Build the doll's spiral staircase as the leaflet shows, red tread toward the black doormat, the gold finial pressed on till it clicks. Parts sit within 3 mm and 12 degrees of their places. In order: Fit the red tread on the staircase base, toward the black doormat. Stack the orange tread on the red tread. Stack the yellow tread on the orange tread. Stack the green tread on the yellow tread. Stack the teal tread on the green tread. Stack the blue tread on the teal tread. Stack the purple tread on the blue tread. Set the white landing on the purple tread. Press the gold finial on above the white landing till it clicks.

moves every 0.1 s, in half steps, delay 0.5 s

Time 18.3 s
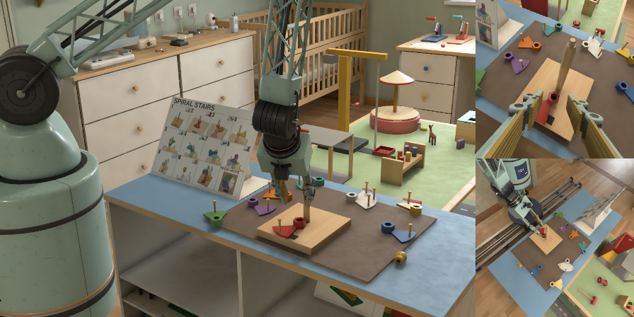C521 R531672613522584549591500459053e524482573

hold
R506522512
R512542521
R515554525
R513546524501500498500
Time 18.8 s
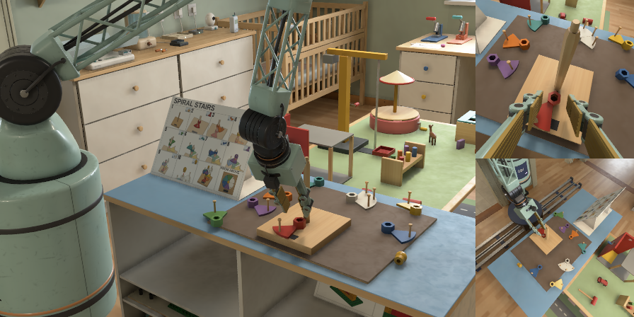C521 R531676615527584546587499451053e526488581

R507534517
R506522512
hold
R502502501
R500500500500502500460
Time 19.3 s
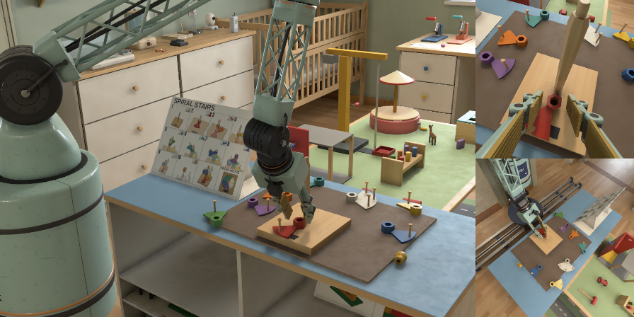C521 R533686620526584547587500451053e529498586

R500500500500500500460
R500500500500500500460
R500500500500500500460
R500500500500500500468
hold
